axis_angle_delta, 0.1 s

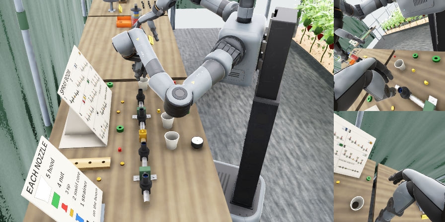R 505 3 1120, 0 0 -100, 100 0 0, 96, tips 17 -13 122, 29 106 123, 6 107 125, -18 107 121. L 442 213 1023, 0 0 -100, 9 100 0, 22, tips 16 -28 124, 25 -66 125, 6 -66 124, -13 -40 67. Base. Camera -94 1361 1716, 27 -77 -57, -94 -35 2

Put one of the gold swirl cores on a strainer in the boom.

right position: 0.0 0.0 0.0; thumb: 0.0 0.0 0.0
left position: 0.0 0.0 0.0; gripper: 2.9; thumb: 0.0 0.9 0.1; index: 0.1 -1.1 0.2; middle: 0.0 0.7 -0.4; ring: 0.0 0.0 0.0
base: 0.0 0.0 0.0
